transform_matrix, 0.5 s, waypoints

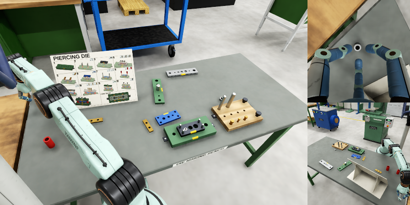R 620 360 52, 16 11 -98, 33 -94 -5, 33, tips 0 -24 147, 21 12 146, -21 12 147. Base. Camera -242 -17 759, 64 -25 -73, -33 -94 3
matrix: 0.930 0.332 0.156 0.620 0.317 -0.942 0.110 0.360 0.183 -0.052 -0.982 0.052; gripper: 0.033; thumb: 0.000 -0.024 0.147; index: 0.021 0.012 0.146; middle: -0.021 0.012 0.147
base: 0.000 0.000 0.000

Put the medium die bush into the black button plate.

matrix: 0.933 0.331 0.140 0.620 0.319 -0.943 0.099 0.363 0.165 -0.047 -0.985 0.019; gripper: 0.021; thumb: 0.000 -0.018 0.146; index: 0.015 0.009 0.145; middle: -0.014 0.008 0.145
